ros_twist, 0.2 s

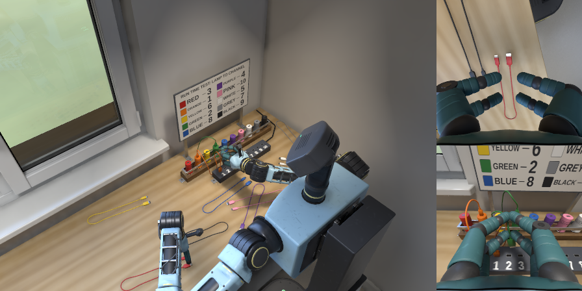R 575 -101 143, 97 0 -24, 0 -100 3, 0, tips 18 -5 131, 19 6 132, -19 9 131, -19 -7 131. L 316 324 98, -1 -6 -100, -92 39 -2, 20, tips 19 18 109, 19 -18 109, -19 -18 109, -19 18 109. Base. Camera -286 624 1294, 56 -44 -70, -64 -77 -2

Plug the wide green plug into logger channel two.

right_twist: {linear: {x: -0.003, y: 0.001, z: -0.042}, angular: {x: 0.00, y: 0.00, z: 0.00}}
right_gripper: {position: 0.000}
right_thumb: {thumb_x: 0.000, thumb_y: 0.000, thumb_z: 0.000}
right_index: {index_x: 0.000, index_y: 0.000, index_z: 0.000}
right_middle: {middle_x: 0.000, middle_y: 0.000, middle_z: 0.000}
right_ring: {ring_x: 0.000, ring_y: 0.000, ring_z: 0.000}
left_twist: {linear: {x: -0.004, y: 0.004, z: -0.146}, angular: {x: 0.06, y: 0.01, z: 0.09}}
left_gripper: {position: 0.019}
left_thumb: {thumb_x: 0.000, thumb_y: 0.000, thumb_z: 0.000}
left_index: {index_x: 0.000, index_y: 0.000, index_z: 0.000}
left_middle: {middle_x: 0.000, middle_y: 0.000, middle_z: 0.000}
left_ring: {ring_x: 0.000, ring_y: 0.000, ring_z: 0.000}
cmd_vel: {linear: {x: 0.000, y: 0.000}, angular: {z: 0.00}}
